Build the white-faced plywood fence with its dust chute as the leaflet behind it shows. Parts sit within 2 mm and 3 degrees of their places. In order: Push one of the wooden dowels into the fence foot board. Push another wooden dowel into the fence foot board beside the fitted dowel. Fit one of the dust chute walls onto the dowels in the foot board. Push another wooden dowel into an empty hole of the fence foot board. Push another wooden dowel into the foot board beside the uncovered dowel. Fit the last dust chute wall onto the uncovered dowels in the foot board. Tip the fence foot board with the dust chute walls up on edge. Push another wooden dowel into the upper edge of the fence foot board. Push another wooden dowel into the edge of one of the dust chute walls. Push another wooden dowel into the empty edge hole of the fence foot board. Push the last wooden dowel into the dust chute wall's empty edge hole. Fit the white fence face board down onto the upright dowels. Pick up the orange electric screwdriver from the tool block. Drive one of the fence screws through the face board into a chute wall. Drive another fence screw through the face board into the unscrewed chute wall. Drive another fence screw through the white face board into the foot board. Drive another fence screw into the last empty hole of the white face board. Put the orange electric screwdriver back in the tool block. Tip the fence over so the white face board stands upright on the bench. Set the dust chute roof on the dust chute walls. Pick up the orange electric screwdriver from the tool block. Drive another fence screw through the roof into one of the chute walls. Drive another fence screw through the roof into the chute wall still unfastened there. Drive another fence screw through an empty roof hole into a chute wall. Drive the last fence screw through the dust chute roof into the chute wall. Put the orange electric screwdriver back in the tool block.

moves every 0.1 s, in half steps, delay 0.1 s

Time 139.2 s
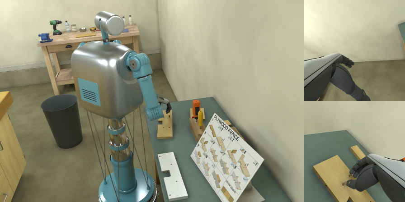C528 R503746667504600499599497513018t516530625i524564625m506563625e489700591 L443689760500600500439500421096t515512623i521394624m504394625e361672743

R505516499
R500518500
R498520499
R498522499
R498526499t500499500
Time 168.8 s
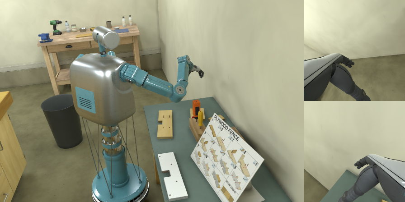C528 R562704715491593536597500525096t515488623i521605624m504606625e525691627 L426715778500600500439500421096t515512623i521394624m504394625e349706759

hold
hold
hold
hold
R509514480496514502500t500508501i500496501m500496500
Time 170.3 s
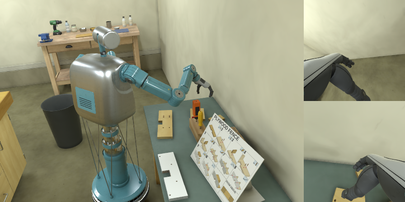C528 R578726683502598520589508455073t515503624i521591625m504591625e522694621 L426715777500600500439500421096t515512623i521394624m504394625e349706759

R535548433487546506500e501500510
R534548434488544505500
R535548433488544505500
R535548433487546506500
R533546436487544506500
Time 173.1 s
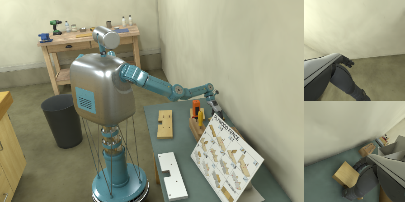C528 R593758652500600500538500407064t515507624i521586625m504586625e522695638 L426715777500600500439500421096t515512623i521394624m504394625e349706759

Rt500502500i500498500m500499500
Rt501511499i500495499m500499499
Rt501521497i500489498m500496498
Rt501524496i500486498m500493498
Rt501524496i500483498m500490499
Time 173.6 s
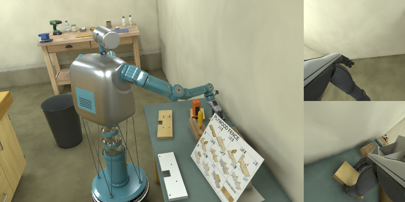C528 R593758652500600500538500407052t515514624i521580625m504581625e522695638 L426715777500600500439500421096t515512623i521394624m504394625e349706759

hold
Rt502524496
Rm500491498
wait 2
R500490500
R499478502
R497466505500496500500
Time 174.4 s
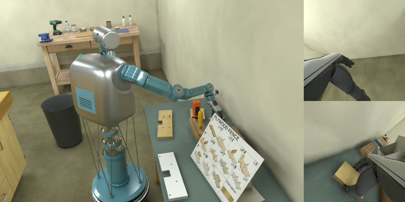C528 R593758652500600500538500407051t515513624i521579625m504580626e522695638 L426715777500600500439500421096t515512623i521394624m504394625e349706759

R494458515500488500500
R485466533500472500500
R476482549498458499500
R472492555500450500500e493510465
R473492554500450500500e497504466
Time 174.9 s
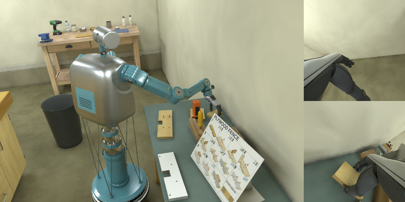C528 R590750658500600499554499416051t515513624i522579625m504580625e522697631 L426715777500600500439500421096t515512623i521394624m504394625e349706759

R476494549500450500500
R477496547500450500500
R476496544500448500500
R477496542500450500500
R480496542500450500500
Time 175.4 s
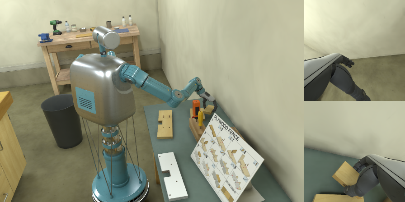C528 R584748671501600499587499450051t515513624i522579625m504580625e521698623 L426715777500600500439500421096t515512623i521394624m504394625e349706759

R481498540500450500500
R483498536500450500500
R483498536499450502500
R484498535500450500500
R484498535500450500500
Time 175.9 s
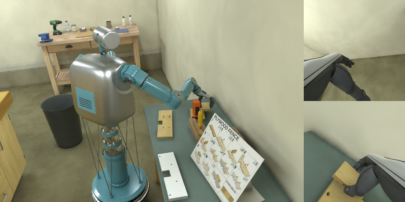C528 R579748682501600499600499494051t515513624i522579625m504580625e520697618 L426715777500600500439500421096t515512623i521394624m504394625e349706759

R482498534500448500500
R482500534500448500500e507482488
R483500532500450500500
R485498533500450500500t503525495i499485497
R482498534499450502500
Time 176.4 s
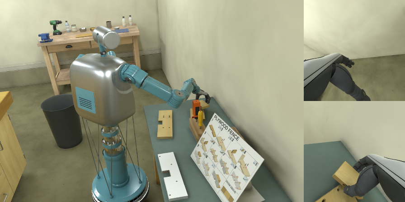C528 R574748691502600499592499540051t515513624i522579625m504580625e522693614 L426715777500600500439500421096t515512623i521394624m504394625e349705759

R482498534499450502500
R482500534500450500500
R481500535500450500500
R479500536499450502500
R478500538499448502500
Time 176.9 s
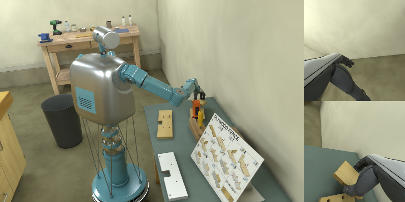C528 R570748700502600499564500577051t516514624i521579625m504580625e523691616 L426715777500600500439500421096t515512623i521394624m504394625e349706759

R478502538502448501500
R478502538502450501500
R477502540502450501500
R478506538499452502500t500524496
R485516526499466502500
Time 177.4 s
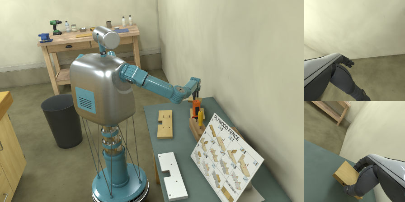C528 R564748710501600500523500597051t517514624i521579625m504580625e525691625 L426715777500600500439500421096t515512623i521394624m504394625e349706759

R495522513500484500500
R498520503501494498500
R498514503
hold
hold
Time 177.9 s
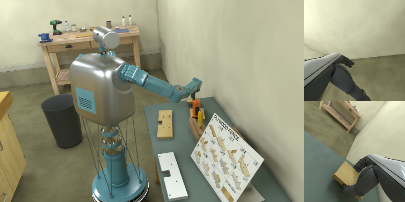C528 R561753714500600500506500600051t515513624i521579625m504579625e524693631 L426715777500600500439500421096t515512623i521394624m504394625e349706759

hold
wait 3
R500508500497498501500
R500518500
R499522502
R500520500
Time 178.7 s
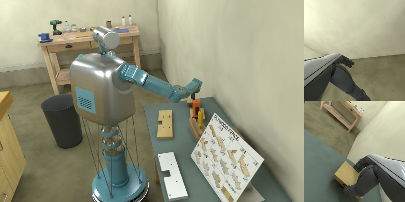C528 R561755714500600499505501600051t515513624i521579625m504579625e523694632 L426715777500600500439500421096t515512623i521394624m504394625e349706759

R500516500
R500512500
R500506500
Rt501519497i499489499m501494499
Rt500507500i500496500m500498500
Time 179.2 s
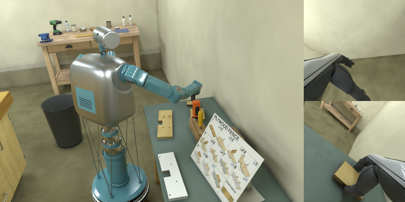C528 R561759714500600499505501600051t515513624i521579625m504579625e522695634 L426715777500600500439500421096t515512623i521394624m504394625e349706759

Rt500499500i500501500m500501500
Rt500499500i500501500m500501500
Rt500499500i500502500m500502500
Rt500498500i500502500m500502500
Rt500495500i500505500m500505500
Rt500490500i500510500m500510500
Rt500492500
hold
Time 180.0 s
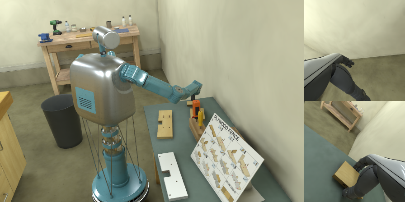C528 R561759714500600499505501600070t515504625i521589626m504589626e522695633 L426715777500600500439500421096t515512623i521394624m504394625e349706759

Rt500499500
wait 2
R500482500
R500464500t500497500i500504500m500504500
R500452500t500491500i500509500m500509500
R500454500498502499500t500487498i500512499m500514499
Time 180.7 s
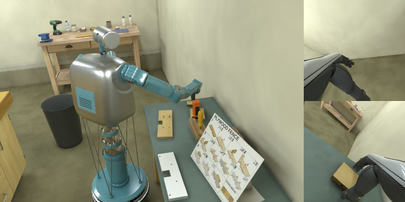C528 R561755714500600499506501600077t515501625i521592625m504593626e523694632 L426715777500600500439500421096t515512623i521394624m504394625e349706759

R500470504495518497500i500510498
R497490505492536493500i500505499m500506500
R496498507491546492500
R497498505489548491500
R499498506490546489500
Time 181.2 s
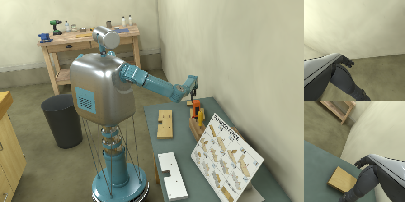C528 R561749715504600493527505596096t515488623i521606624m504606625e524692630 L426715777500600500439500421096t515512623i521394624m504394625e349706759

R499498506490546489500
R500498504492548490500
R500498504493548489500
R501500503493548489500e493508535
R500500504492546490500
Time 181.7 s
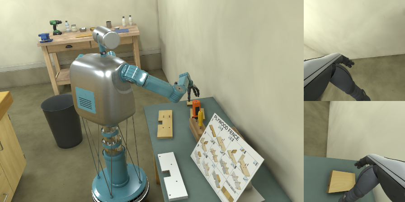C528 R561748715508598482565509575096t515488623i521606624m504606626e523695635 L426715777500600500439500421096t515512623i521394624m504394625e349706759

R501500505492546490500
R502502504492546490500
R501500503492546490500
R501502503491548492500
R501502505491548492500
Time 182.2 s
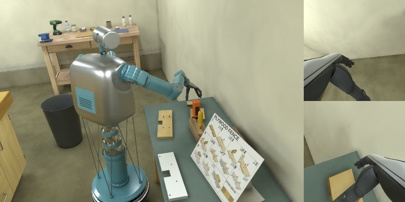C528 R561748716506596472591506540096t515488623i521606624m504606626e519697648 L426715777500600500439500421096t515512623i521394624m504394625e349706759

R501502505491546492500
R501504503492540493500
R501504503494534494500
R501502503496526495500
R501502503497516498500
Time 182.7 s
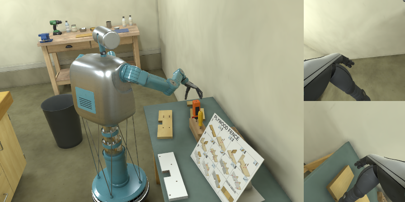C528 R561749717499593464600501501096t515488623i521606624m504606626e513695664 L426715777500600500439500421096t515512623i521394624m504394625e349706759

R500502500498508499500
hold
R500500500
hold
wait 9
R502518501500498500500
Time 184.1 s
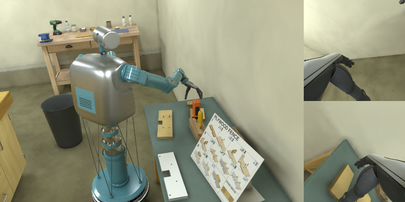C528 R561749717497593463600500493096t515488623i521606624m504606626e512694668 L426715777500600500439500421096t515512623i521394624m504394625e349706759

R502534501
R500540500
R500536500
R500530500
R500522500
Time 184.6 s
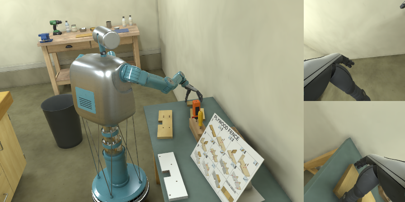C528 R562756717498593463600500494096t515488623i521606624m504606626e509695670 L426715777500600500439500421096t515512623i521394624m504394625e349706759

R499512502
hold
R500502500
Rt500506502m500497500
Rm500495500
R500502500
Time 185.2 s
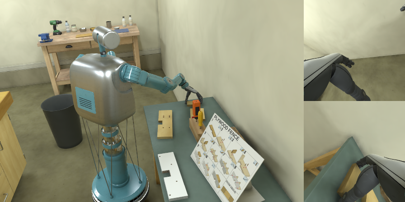C528 R562759717498593463600500494096t515488623i521607624m504606626e508696671 L426715777500600500439500421096t515512623i521394624m504394625e349706759

Rm500496500
Rt501510502i500495502m500499500
Rt501519504i500489504m500496501
Rt501528504i500483505m500493501
Rt501529503i500482504m500491500
Rm500491500
Ri500484504
Rm500491501
Rt502528503
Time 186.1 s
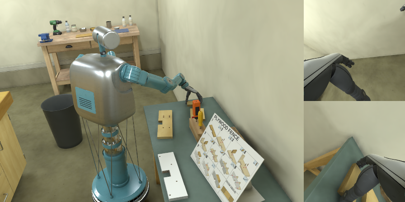C528 R562759717498593463600500494096t514492624i520605624m504603625e508696672 L426715777500600500439500421096t515512623i521394624m504394625e349706759

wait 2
R501494498
R503482499
R505466496
R509450493
R524440479t502523501i500487503
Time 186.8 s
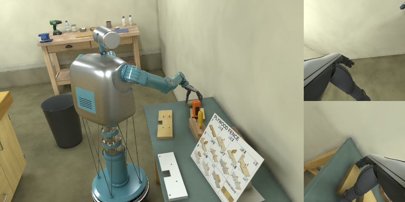C528 R562755717498593463600500494088t514498625i521601626m504601626e510695670 L426715777500600500439500421096t515512623i521394624m504394625e349706759

R542430469t501511498i500492501m500492499e540474463
R554422460t499490498i501498498m500491499
R545434466t499482498i501505497m500499499
R522468483t499477499i501511497m500508500
R505492496
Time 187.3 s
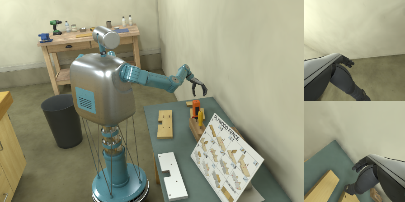C528 R572738709498593463600500494060t515512625i521587627m504587625e519690661 L426715777500600500439500421096t515512623i521394624m504394625e349705759

Ri500505499
hold
R498498496499490509500
R497494494500476523500
R496492491501470531500
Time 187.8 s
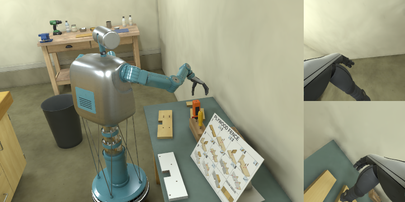C528 R572736709497593462600503497084t515497625i521596625m504596625e520689660 L426715777500600500439500421096t515512623i521394624m504394625e349706759

R494492490500468532500
R493492491499468530500
R495492492498472527500
R497494494499480521500
R499496495499488513500
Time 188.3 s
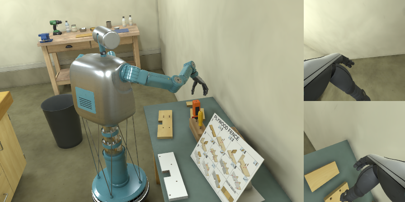C528 R570734706483589459593529524084t515497625i521597625m504596625e523687655 L426715777500600500439500421096t515512623i521394624m504394625e349706759

R499498497500494507500
hold
hold
hold
hold
R487520511500510488500t500496500i500504500m500504500
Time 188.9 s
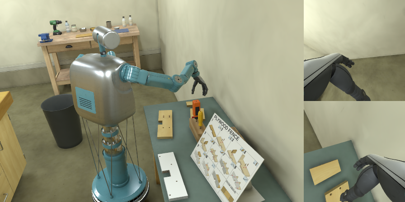C528 R570733705479588458589535530084t515497625i521597625m504596625e524686654 L426715777500600500439500421096t515512623i521394624m504394625e349706759

R472538523501522475500t500491499i500509499m500510500
R465550532501528466500
R464550534502530464500t500495499
R468544530501526470500
R474534524500520477500
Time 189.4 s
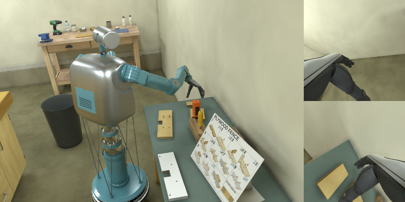C528 R563744712493592462599512510096t515488623i521606624m504606626e518693658 L426715777500600500439500421096t515512623i521394624m504394625e349706759

R483524518501514482500
R489518510500508488500
R495508504500504496500
hold
R500500500500500500500
